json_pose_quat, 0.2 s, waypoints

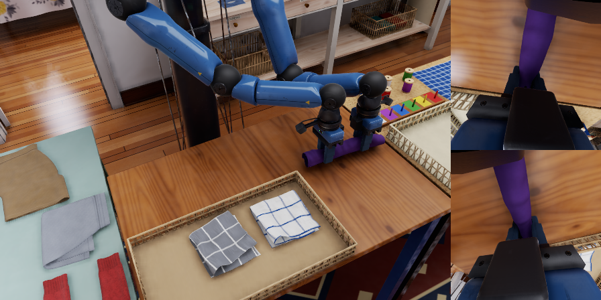R 499 224 40, 7 0 -100, 100 -4 7, 25. L 505 359 39, 7 -1 -100, -100 5 -7, 27. Base. Camera 1134 -334 872, -68 24 -70, 39 92 -7
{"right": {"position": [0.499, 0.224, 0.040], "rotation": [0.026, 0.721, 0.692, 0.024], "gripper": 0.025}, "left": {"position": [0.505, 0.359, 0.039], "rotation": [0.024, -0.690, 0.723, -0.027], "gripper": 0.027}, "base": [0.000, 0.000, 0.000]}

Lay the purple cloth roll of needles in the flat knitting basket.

{"right": {"position": [0.499, 0.223, 0.051], "rotation": [0.036, 0.721, 0.691, 0.034], "gripper": 0.016}, "left": {"position": [0.505, 0.359, 0.049], "rotation": [0.033, -0.689, 0.723, -0.038], "gripper": 0.019}}
